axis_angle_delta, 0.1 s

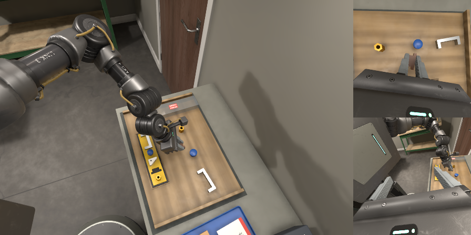R 373 -42 466, -51 79 -34, 85 52 -5, 110. L 485 389 87, 51 -2 -86, -5 -100 0, 17. Camera 395 80 799, 11 52 -85, 99 -15 4

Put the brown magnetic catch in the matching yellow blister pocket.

right position: 0.1 0.0 0.0
left position: -4.4 -2.8 -0.4; rotation: 0.00 0.00 1.00 6.5; gripper: 0.0
